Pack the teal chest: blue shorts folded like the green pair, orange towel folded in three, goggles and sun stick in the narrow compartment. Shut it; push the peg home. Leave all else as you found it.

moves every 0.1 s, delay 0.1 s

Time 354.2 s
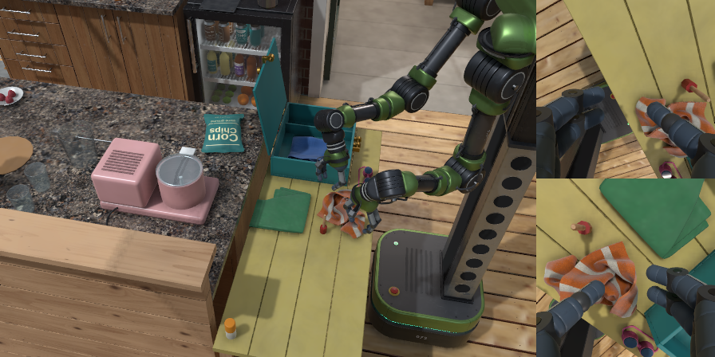C546 R551824563486599503438489578040t500471645i512528647m488528647e621774620 L571820513500600500425500566041t500530645i512472646m488472647e653794544

R501531501e500526500 L501530501e501526501
R501529501e500526500 L501529501e501526501
R502527501e500525500 L501527501e500526500
R502524501e499525500 L501524501e500526500
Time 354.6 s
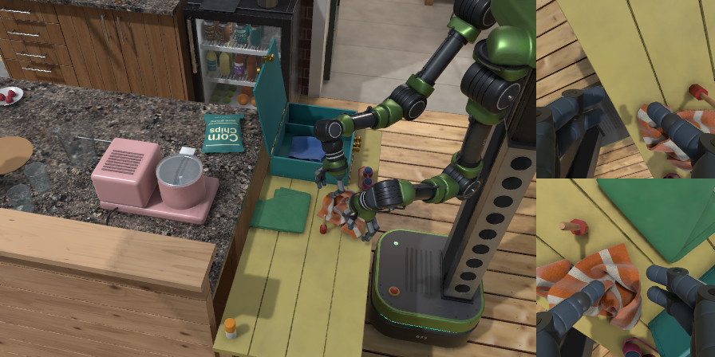C546 R550835563486599503438489578040t500471645i512528647m488528647e621782620 L571830513500600500425500566041t500530645i512472646m488472647e654802544

R502524501e499525500 L501524501e500526500
R501523501e499525500 L501524501e499526500
R501519501e498525499 L501519500e498526499
R501511500e498517499 L501511500e497519499
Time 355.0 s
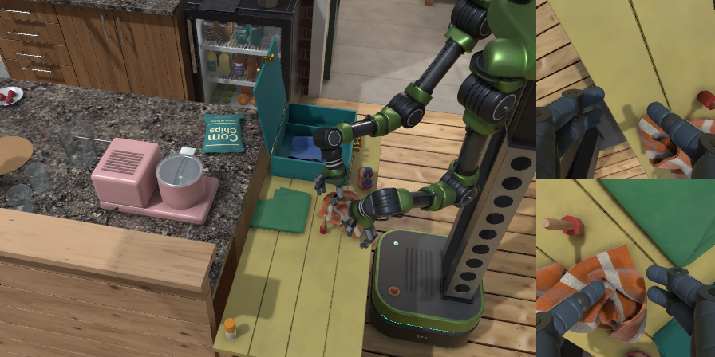C546 R551843563486599503438489578040t500471645i512528647m488528647e621791620 L571839513500600500425500566041t500530645i512472646m488472647e654811544

hold
hold
hold
R502505497499499497500
